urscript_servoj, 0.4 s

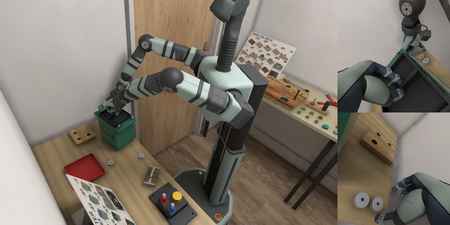R joints 109 23 3 86 -6 11 -27, 585 -310 52, 0 0 -100, 100 6 0, 36, tips 12 6 104, 12 72 106, 5 37 62, -8 34 55. L joints 122 -10 38 82 8 -5 -35, 544 -123 200, 5 -3 -100, -62 78 -5, 4, tips 12 -31 104, 21 -46 105, 5 -47 106, -9 -36 47. Torso joints 829. Base. Camera 522 793 974, -21 -73 -65, -97 23 6
servoj([1.9110, 0.4008, 0.0447, 1.4942, -0.1117, 0.1927, -0.4629]) # right
rq_move(143) # right
set_thumb([0.012, 0.006, 0.104]) # right
set_index([0.012, 0.072, 0.106]) # right
set_middle([0.005, 0.037, 0.062]) # right
set_ring([-0.008, 0.034, 0.055]) # right
servoj([2.1211, -0.1748, 0.6605, 1.4369, 0.1458, -0.0934, -0.6111]) # left
rq_move(244) # left
set_thumb([0.012, -0.031, 0.104]) # left
set_index([0.021, -0.046, 0.105]) # left
set_middle([0.005, -0.047, 0.106]) # left
set_ring([-0.009, -0.036, 0.047]) # left
set_torso([0.829])
set_base([0.000, 0.000, 0.0000])

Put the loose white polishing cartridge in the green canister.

servoj([1.9117, 0.4010, 0.0445, 1.4959, -0.1118, 0.1939, -0.4632]) # right
rq_move(141) # right
set_thumb([0.013, 0.006, 0.104]) # right
set_ring([-0.008, 0.034, 0.056]) # right
servoj([2.0875, -0.1857, 0.6459, 1.4275, 0.1361, -0.0678, -0.6187]) # left
rq_move(255) # left
set_thumb([0.014, -0.040, 0.100]) # left
set_index([0.020, -0.041, 0.103]) # left
set_middle([0.005, -0.042, 0.103]) # left
set_base([0.000, 0.000, -0.0003])
